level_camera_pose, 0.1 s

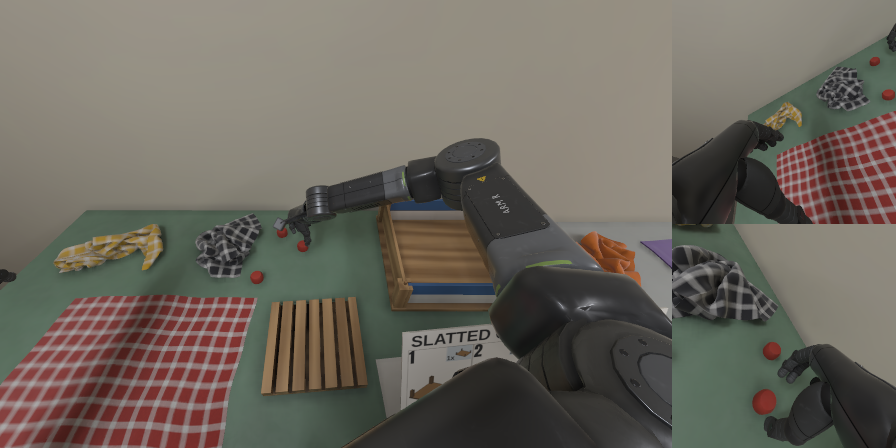R -106 566 515, 0 100 0, -57 0 82, 52, tips 15 13 125, 24 80 125, 6 80 125, -10 40 66, -21 39 60. L -479 313 146, 0 100 0, 26 0 -97, 96, tips 15 12 123, 21 -106 124, 4 -106 125, -13 -107 122, -28 -104 102. Base. Head -25 45. Camera 626, 0 71 71, 100 0 0
R473641379500600500443500582052t500500500i500500500m500500500r500500500l500500500 L380578286500600500526500403096t500500500i500500500m500500500r500500500l500500500 B500500500 E500500

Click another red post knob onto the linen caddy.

R473643379500600500443500582052t500499500
